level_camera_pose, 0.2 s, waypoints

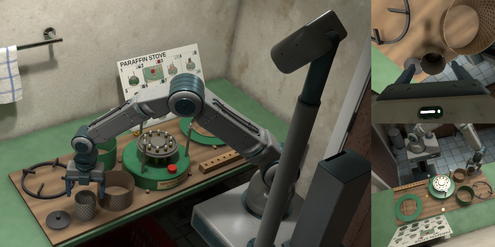R -193 1141 1155, 0 100 0, 100 0 4, 94. Base. Camera 1253, 7 58 81, 99 -12 0
R452785539500600500600500504094 B500500500

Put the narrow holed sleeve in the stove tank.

R452790539
